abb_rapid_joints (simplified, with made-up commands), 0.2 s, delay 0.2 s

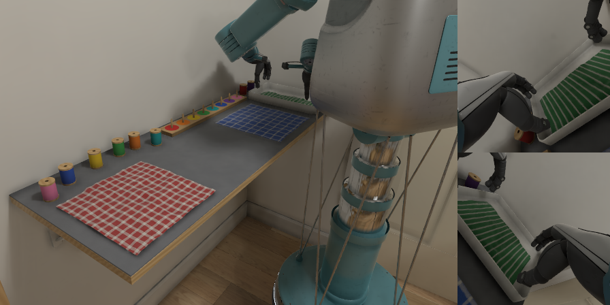R joints 33 -1 -66 88 -25 -114 93, 426 -43 76, 12 -18 -98, 74 -64 21, 65, tips 15 6 124, 21 85 125, 4 86 125. L joints 53 22 -59 63 76 -38 -34, 592 73 78, 12 -17 -98, -59 78 -21, 63, tips 15 -8 124, 21 -86 125, 4 -85 125. Torso joints 361. Base. Camera -620 702 461, 82 -33 -47, -36 -93 3
T_ROB_R: MoveAbsJ [32.8,-1.4,-66.2,88.5,-24.7,-114.3,92.7], v10, fine, tool0;
T_ROB_R: g_MoveTo 64.9;
T_ROB_R: Set_thumb [14.7,5.6,124.2];
T_ROB_R: Set_index [20.7,85.4,125.1];
T_ROB_R: Set_middle [3.8,85.6,125.4];
T_ROB_L: MoveAbsJ [53.2,21.6,-58.7,63.0,75.7,-38.4,-33.6], v10, fine, tool0;
T_ROB_L: g_MoveTo 62.9;
T_ROB_L: Set_thumb [15.1,-7.5,124.1];
T_ROB_L: Set_index [21.2,-85.6,125.0];
T_ROB_L: Set_middle [3.8,-85.3,125.0];
Set_torso [360.8];
Set_base [0.0,0.0,0.0];

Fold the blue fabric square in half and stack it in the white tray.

T_ROB_R: MoveAbsJ [29.2,-4.3,-59.2,92.5,-30.5,-115.0,84.5], v150, fine, tool0;
T_ROB_R: g_MoveTo 62.8;
T_ROB_R: Set_thumb [14.7,7.3,124.2];
T_ROB_R: Set_index [20.6,85.5,125.1];
T_ROB_R: Set_middle [3.8,85.8,125.4];
T_ROB_L: MoveAbsJ [55.7,23.5,-59.7,67.6,72.3,-42.7,-26.4], v100, fine, tool0;
T_ROB_L: g_MoveTo 62.7;
T_ROB_L: Set_thumb [15.1,-8.2,124.1];
T_ROB_L: Set_index [21.2,-85.9,124.9];
T_ROB_L: Set_middle [3.7,-85.3,124.9];
Set_base [0.1,-0.1,0.0];
